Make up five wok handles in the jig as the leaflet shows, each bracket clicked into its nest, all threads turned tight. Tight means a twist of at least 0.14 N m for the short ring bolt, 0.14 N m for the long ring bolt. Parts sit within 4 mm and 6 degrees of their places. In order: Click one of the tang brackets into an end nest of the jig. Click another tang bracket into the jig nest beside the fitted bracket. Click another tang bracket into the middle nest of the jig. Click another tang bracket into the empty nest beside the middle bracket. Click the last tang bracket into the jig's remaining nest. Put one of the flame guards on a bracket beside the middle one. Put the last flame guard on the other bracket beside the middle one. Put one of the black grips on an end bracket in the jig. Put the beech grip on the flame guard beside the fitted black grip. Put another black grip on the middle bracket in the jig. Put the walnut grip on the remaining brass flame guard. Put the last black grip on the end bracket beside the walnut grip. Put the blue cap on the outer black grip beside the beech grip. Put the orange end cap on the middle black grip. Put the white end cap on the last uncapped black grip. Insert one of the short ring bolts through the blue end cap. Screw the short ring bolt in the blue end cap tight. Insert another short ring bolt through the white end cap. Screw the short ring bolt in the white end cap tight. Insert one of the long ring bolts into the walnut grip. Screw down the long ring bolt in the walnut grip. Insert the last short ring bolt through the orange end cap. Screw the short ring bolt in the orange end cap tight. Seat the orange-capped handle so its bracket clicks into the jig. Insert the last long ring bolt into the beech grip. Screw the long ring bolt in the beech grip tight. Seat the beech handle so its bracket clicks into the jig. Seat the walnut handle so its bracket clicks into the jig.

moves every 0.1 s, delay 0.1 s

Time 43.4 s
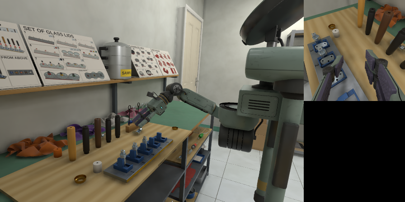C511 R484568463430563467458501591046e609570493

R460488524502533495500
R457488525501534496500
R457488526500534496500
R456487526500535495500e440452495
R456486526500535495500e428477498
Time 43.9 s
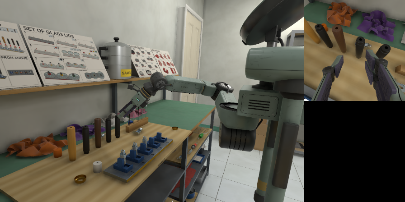C511 R462561477431571513519501598046e593534494

R456486526499535496500e422496497
R457489527497536495500e420497489
R461493524496535494500e427483477
R467497520494534493500e433480470
R473502517490533492500
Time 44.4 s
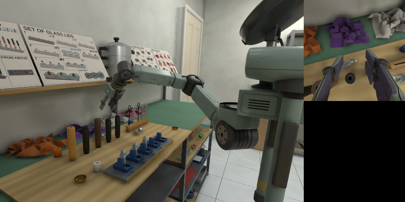C511 R439555491459579545575501566046e553525489

R480510515486531491500
R486516512483530492500
R492520507481528493500
R497524505478526495500
R500527503477524497500
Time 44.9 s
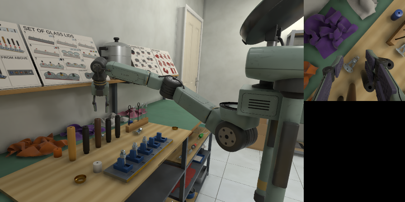C511 R431561497495595529599501515046e523527474

R503528502476522499500
R504528500476521502500
R505529500476521504500
R505528501477520506500
R504526501478518507500
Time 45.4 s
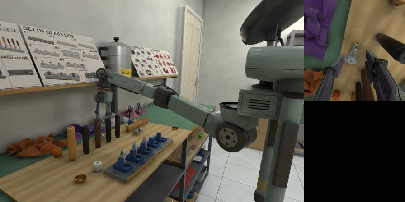C511 R433577498495599485596500473046e515538472

R504521500481515507500
R503515500486511506500
R502508500492507504500
R501504500496504502500
R500502500
